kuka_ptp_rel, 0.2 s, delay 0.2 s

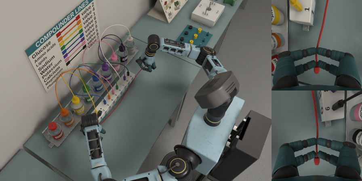R joints 57 54 -47 94 73 -94 39, 534 -291 75, 15 12 -98, 98 -15 13, 0, tips 19 -6 109, 19 7 109, -19 8 109, -19 -9 109. L joints 75 51 -72 97 80 -86 51, 535 216 75, 16 -13 -98, -98 -15 -14, 0, tips 19 6 109, 19 -7 109, -19 -9 109, -19 8 109. Torso joints 663. Base. Camera 73 569 1281, 29 -48 -83, -85 -53 1

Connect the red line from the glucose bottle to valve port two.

R: PTP_REL {A1 -2.21, A2 1.05, A3 2.41, A4 5.62, A5 -1.48, A6 5.07, A7 8.88}
R: GRIP(0.6)
L: PTP_REL {A1 -1.63, A2 5.30, A3 2.56, A4 3.86, A5 0.27, A6 5.79, A7 3.45}
